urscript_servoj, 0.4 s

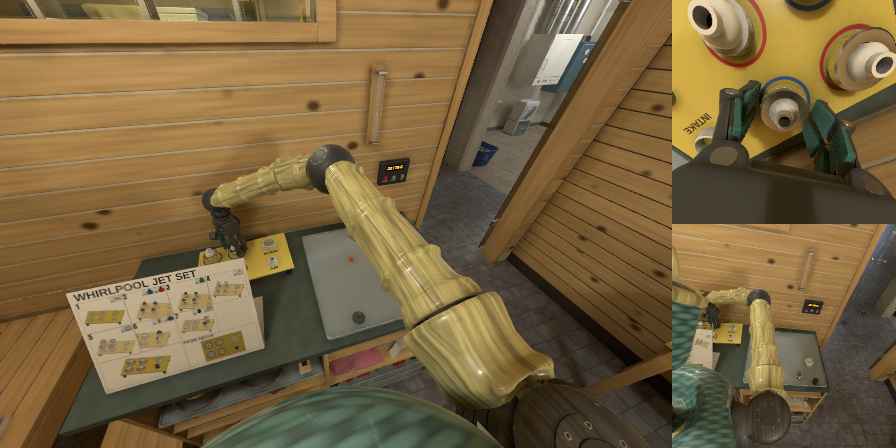R joints 100 1 53 62 -61 -64 -77, 888 116 85, 0 0 -100, 79 61 0, 67. Torso joints 716. Base. Head -22 40. Camera 129 -32 755, 71 -28 -64, -37 -93 0
servoj([1.7457, 0.0193, 0.9215, 1.0824, -1.0666, -1.1147, -1.3484])
rq_move(102)
set_torso([0.716])
set_base([0.000, 0.000, 0.0000])
set_head([-0.3786, 0.6976])

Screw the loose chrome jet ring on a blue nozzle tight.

servoj([1.7333, 0.0268, 0.9475, 1.0800, -1.0944, -1.1300, -1.5608])
set_head([-0.3764, 0.6977])
